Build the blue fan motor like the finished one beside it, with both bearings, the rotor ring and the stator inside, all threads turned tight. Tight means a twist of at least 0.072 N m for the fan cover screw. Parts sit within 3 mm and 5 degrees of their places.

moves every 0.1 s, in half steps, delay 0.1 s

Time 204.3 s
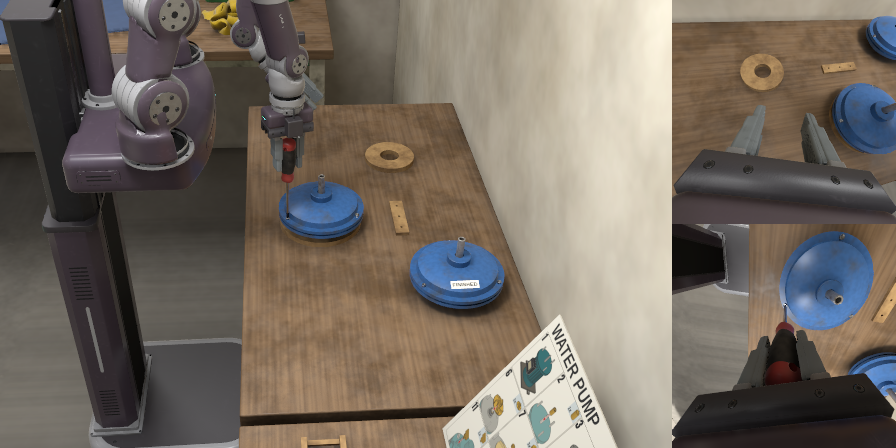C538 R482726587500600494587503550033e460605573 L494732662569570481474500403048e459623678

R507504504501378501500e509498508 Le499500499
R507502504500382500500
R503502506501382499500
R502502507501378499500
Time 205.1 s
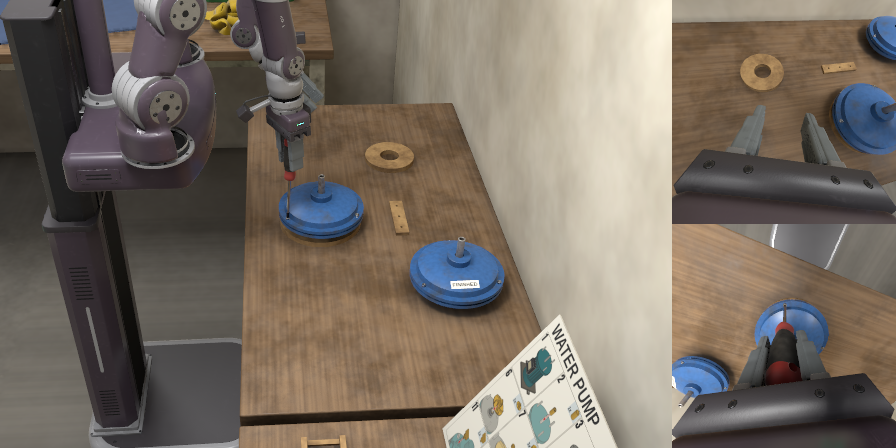C538 R484726590505600501445502583033e462603575 L494732662569570481474500403048e459623678

R493502504501380499500
R493502502501380499500
R492502500501380499500
R493502499501380499500
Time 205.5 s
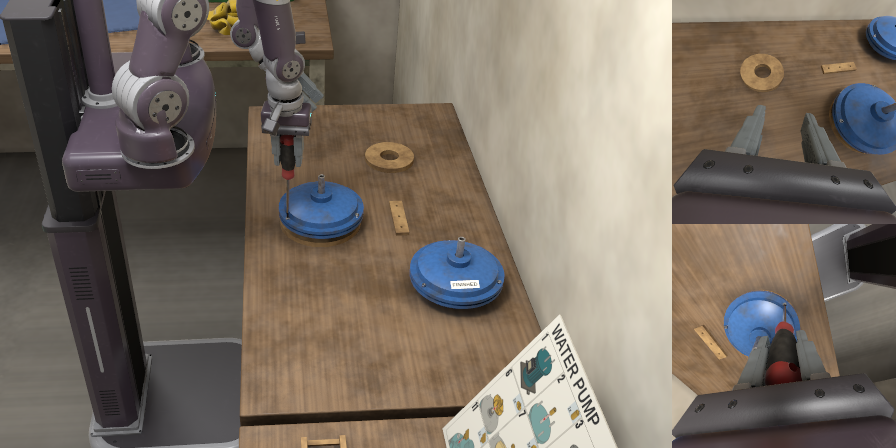C538 R482726591502600505400502500033e463603575 L494732662569570481474500403048e459623678

R491502497501380499500
R491502495501378499500
R493502493503378497500
R494502492503382497500
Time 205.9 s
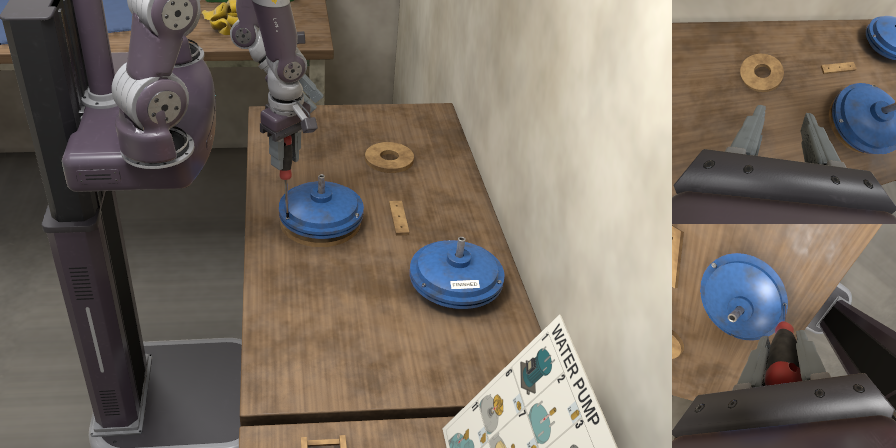C538 R480726591496600505436502423033e462604573 L494732662569570481474500403048e459623678

R496502493503380497500
R498502493501386499500
R498502496503428500500
hold
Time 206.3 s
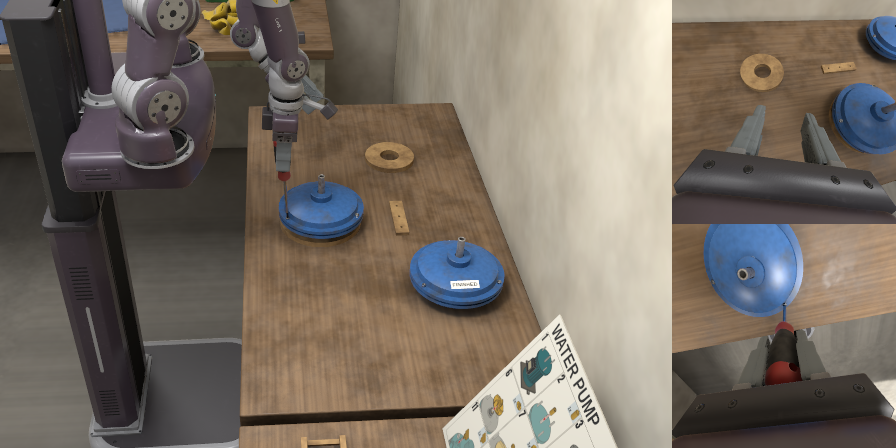C538 R479726589494600501512501401033e461605573 L494732662569570481474500403048e459623678

hold
hold
R500496500503502500500
R499492501503506500500
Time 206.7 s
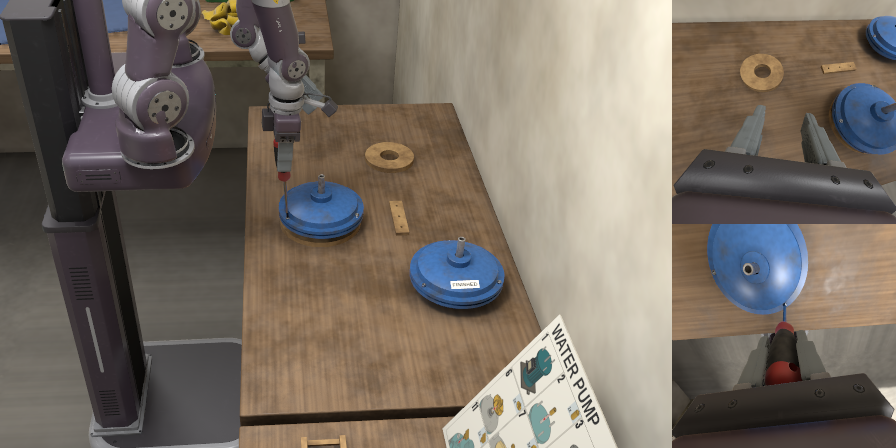C538 R479726589494600501516502401033e461605572 L494732662569570481474500403048e459623678

hold
R497494500
hold
hold
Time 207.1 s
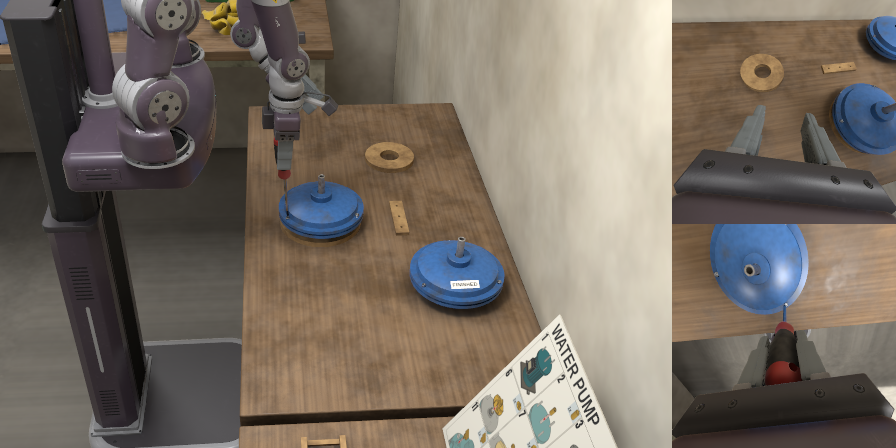C538 R479725589494600502514503401033e460604572 L494732662569570481474500403048e459623678

hold
R500500500499548499500
R502500504499596499500
R503500506500616500500
R504498507500618500500
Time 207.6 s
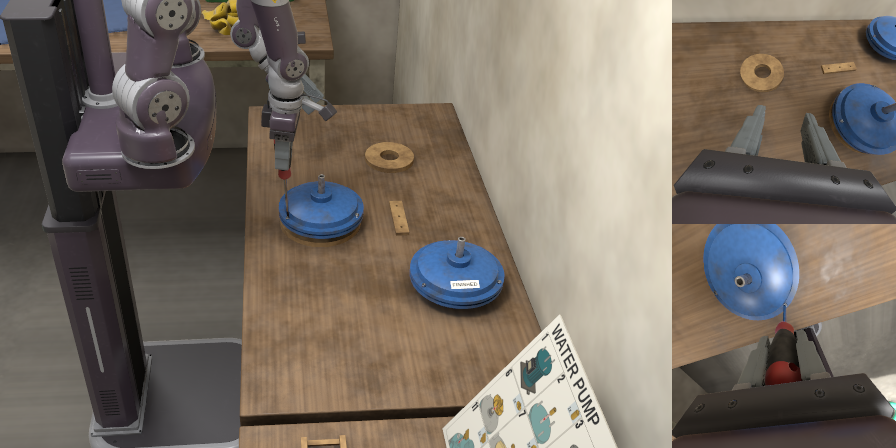C538 R480725590495600503480502402033e460604572 L494732662569570481474500403048e459623678

R506498503499618499500
R507498501499618499500
R506500500500618500500
R507498498500620500500
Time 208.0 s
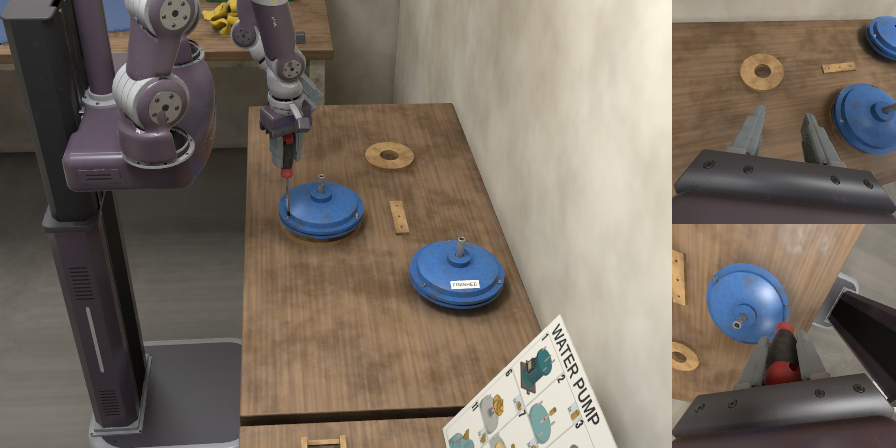C538 R481725591500600506412503452033e461603573 L494732662569570481474500403048e459623678

R507498496500620500500
R507498496499618499500
R504498493499618499500
R504498490500618500500
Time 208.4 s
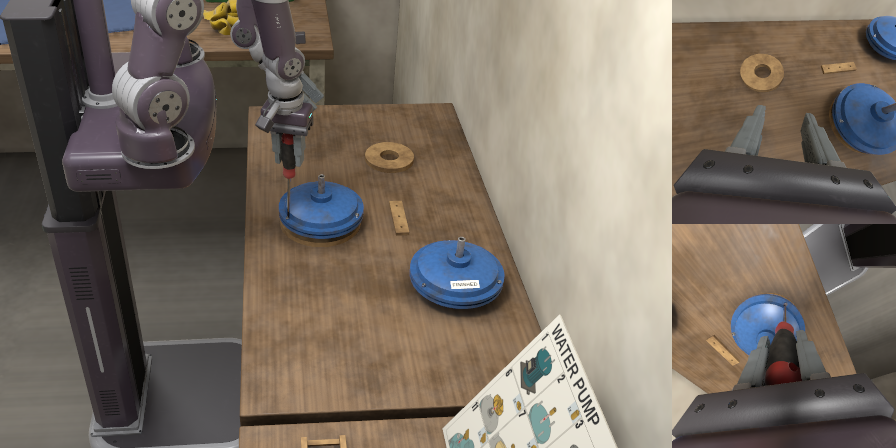C538 R483725591504600504407503536033e462602574 L494732662569570481474500403048e459623678

R503498489500618500500
R500498489499620499500
R497498489499622499500
R495498490499620499500
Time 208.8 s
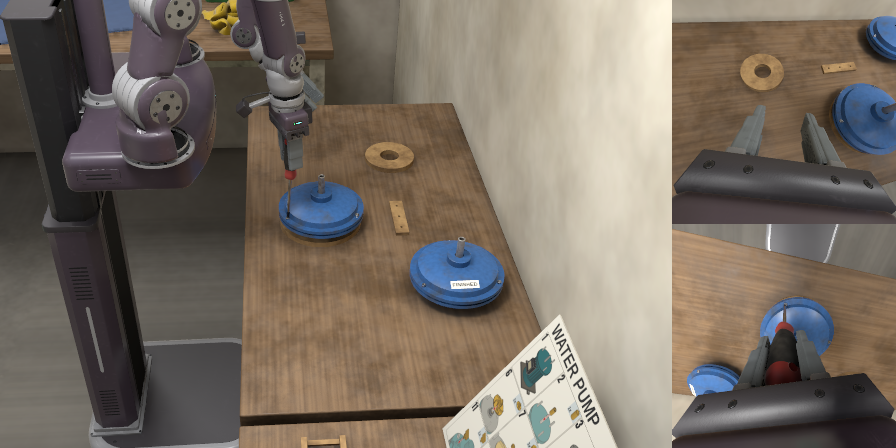C538 R484725589506600500457503590033e461603574 L494732662569570481474500403048e459623678

R495498490501618499500
R493498490501620499500
R491500492500620500500
R491498495499618499500
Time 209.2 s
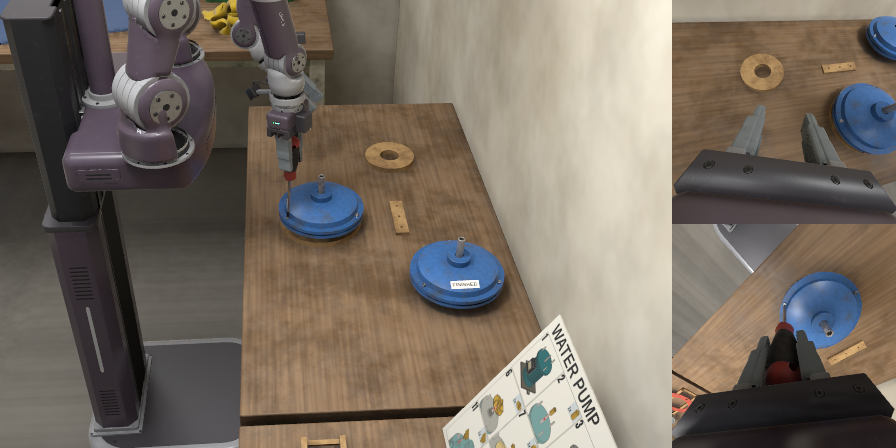C538 R483725588504600495542503591033e460604573 L494732662569570481474500403048e459623678

R489498497499620499500
R489498497500610500500
R491504497500570500500
R497508497500520500500
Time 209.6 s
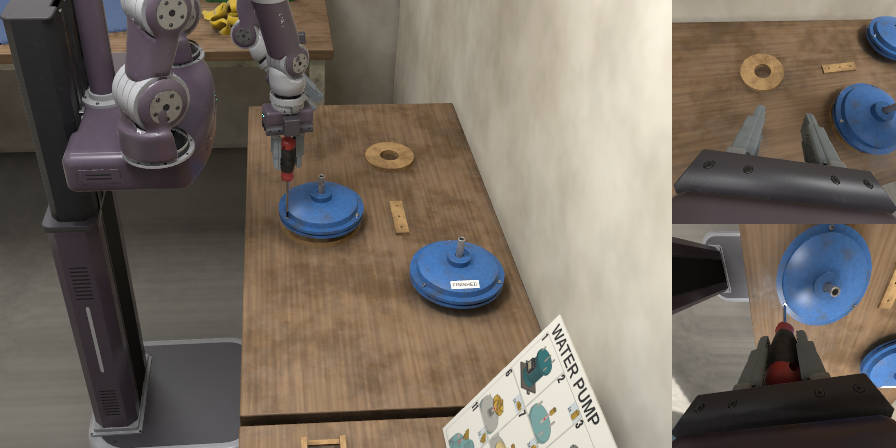C538 R481725587498600494598503517033e460605573 L494732662569570481474500403048e459623678

R501506499500456500500
R504502498501406501500
R506502500501384501500
R507502501501380501500
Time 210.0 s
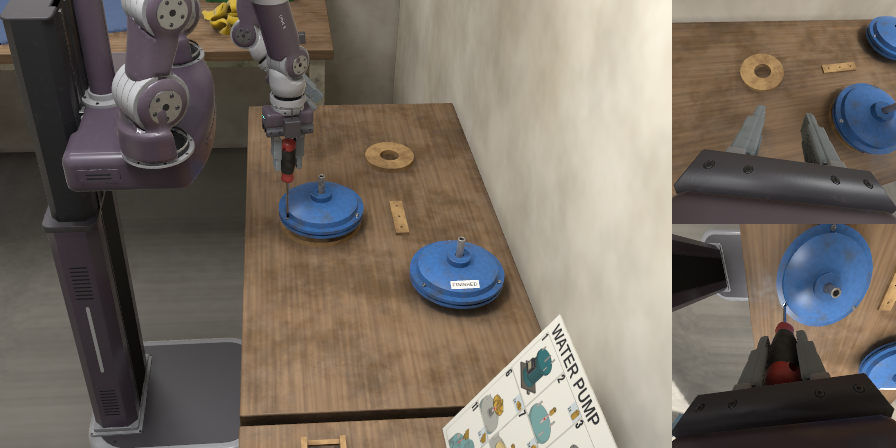C538 R482726587500600494592503538033e460605573 L494732662569570481474500403048e459623678

R506502503501378501500
R504502504500380500500
R503502506500378500500
R503502506500378500500
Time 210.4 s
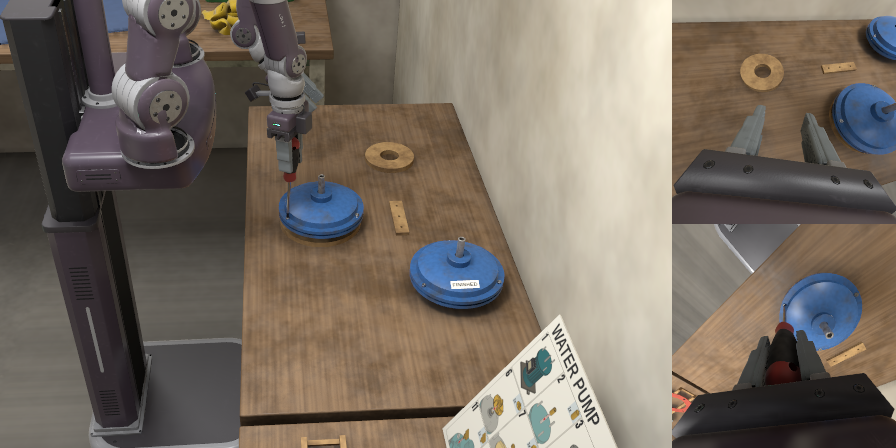C538 R483726588504600496531503595033e460604574 L494732662569570481474500403048e459623678

R500502506500380500500
R499502507500380500500
R497502506500378500500
R496502504501378499500
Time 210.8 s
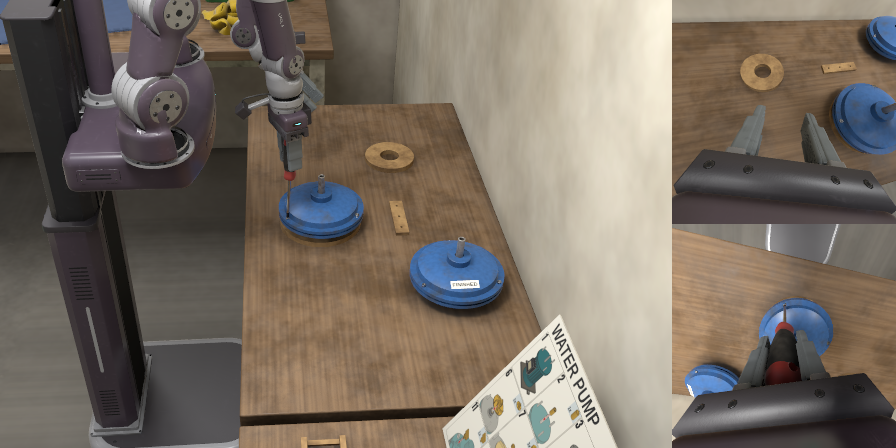C538 R483726590506600500447503585033e461603575 L494732662569570481474500403048e459623678

R494502503501378499500
R493502502501378499500
R493502502501380499500
R492502500501378499500
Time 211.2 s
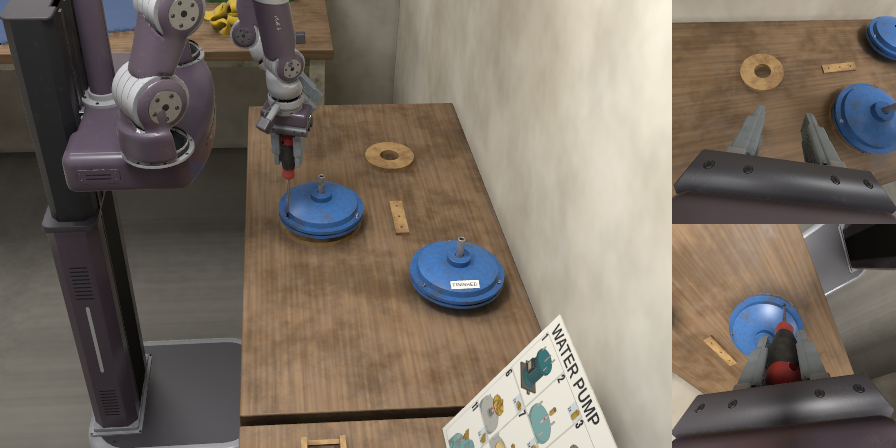C538 R482726591502600505401502514033e462603574 L494732662569570481474500403048e459623678

R491502497501378499500
R493502496503378497500
R493502493503380497500
R494502495503378497500
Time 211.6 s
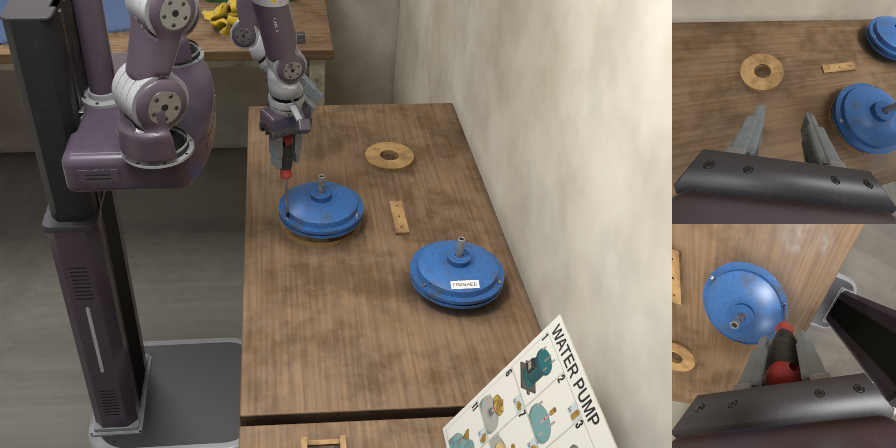C538 R480726591497600505425501433033e461604573 L494732662569570481474500403048e459623678

R496502493503380497500
R498502493503386500500
R498502496503426500500
hold
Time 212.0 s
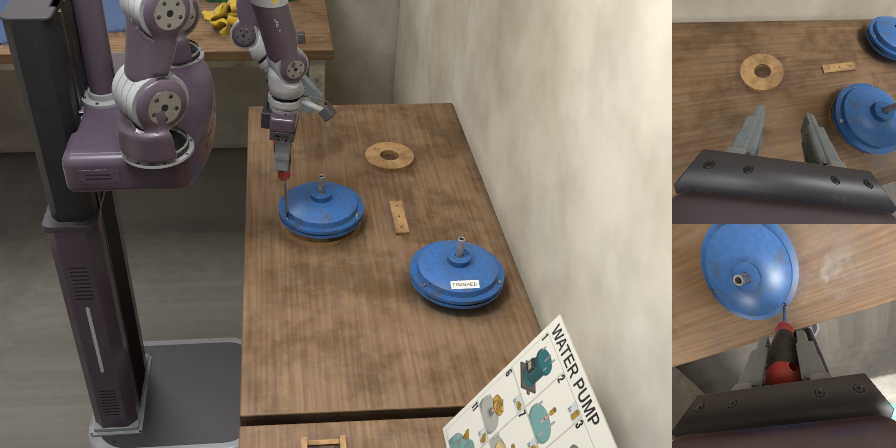C538 R479726589494600501502501400033e460605572 L494732662569570481474500403048e459623678

hold
hold
R500498500504500498500
R500492500504504498500
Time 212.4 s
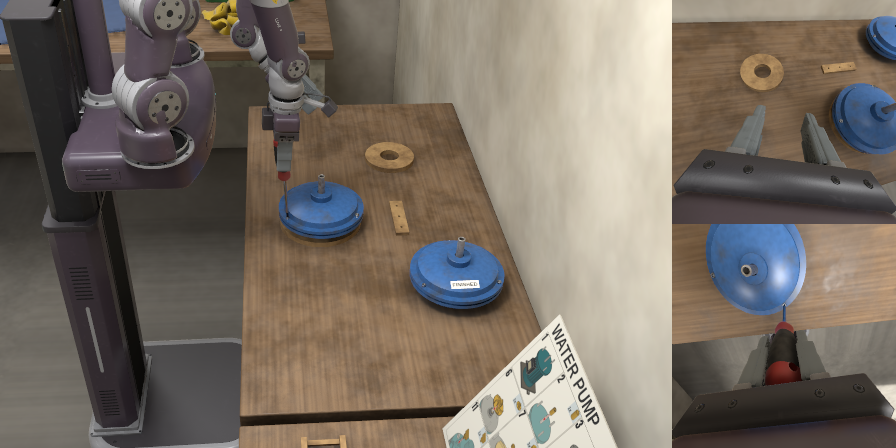C538 R479726589494600500513501401033e460605572 L494732662569570481474500403048e459623678

R500492500503504500500
R499494501
hold
hold
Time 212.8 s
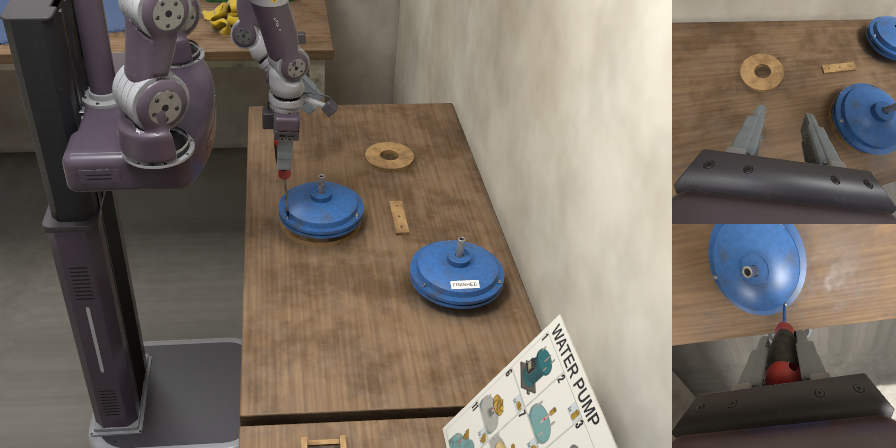C538 R479725589494600502511503401033e459604571 L494732662569570481474500403048e459623678

hold
R501498501500548500500
R502500504500596500500
R503500506499618499500
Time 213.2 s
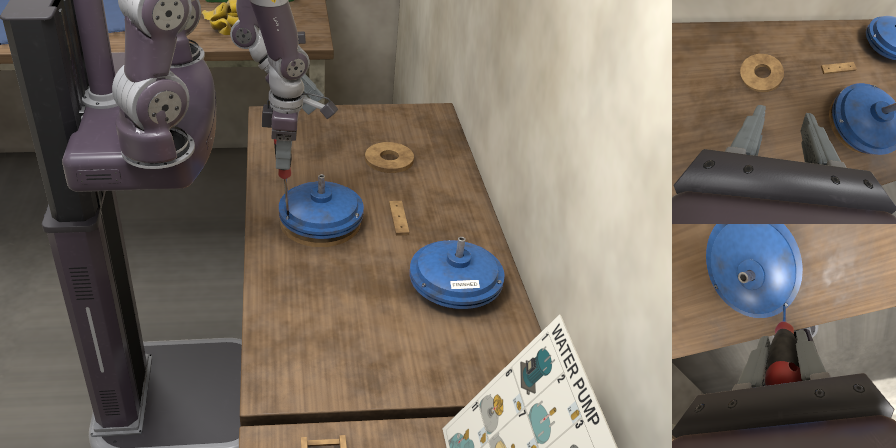C538 R480725590495600503488503401033e459604571 L494732662569570481474500403048e459623678

R504498504499618499500
R506498503499618499500
R507498501500618500500
R507498501500618500500
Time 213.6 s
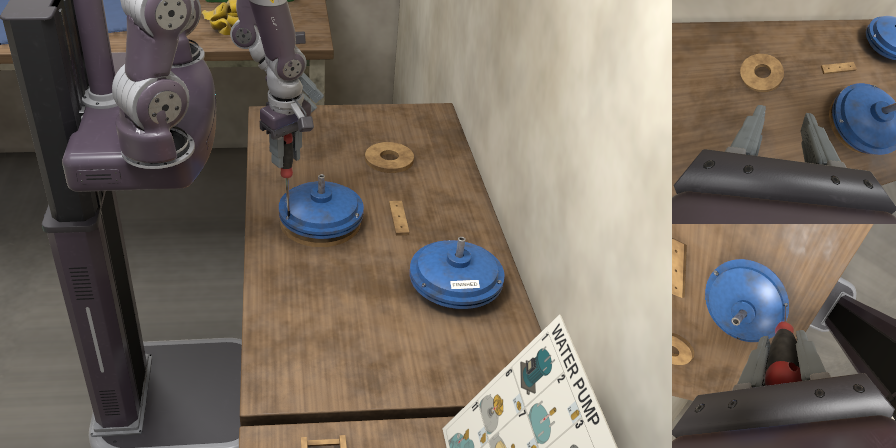C538 R481725591499600506416503445033e460604572 L494732662569570481474500403048e459623678

R507498498500618500500
R505500494499620499500
R507500493499620499500
R504498493500618500500
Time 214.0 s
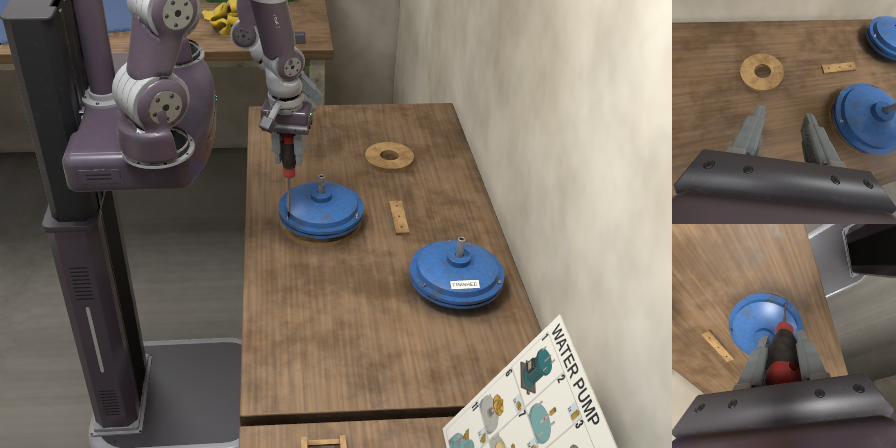C538 R483725591504600504404503529033e461603573 L494732662569570481474500403048e459623678

R503498491500618500500
R501498490499620499500
R501498490499622499500
R497498489500618500500
